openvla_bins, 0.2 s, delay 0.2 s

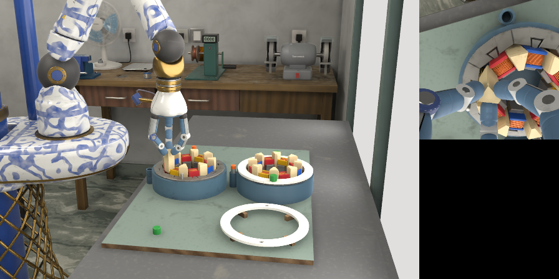R -99 22 1237, -2 94 33, 82 -17 55, 11, tips 0 -14 146, 12 7 147, -11 6 146. Base. Camera 528, -1 -95 -31

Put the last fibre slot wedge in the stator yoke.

128 132 129 128 128 128 0 128 128 128 128 128 128 128 128 128 128 128 128
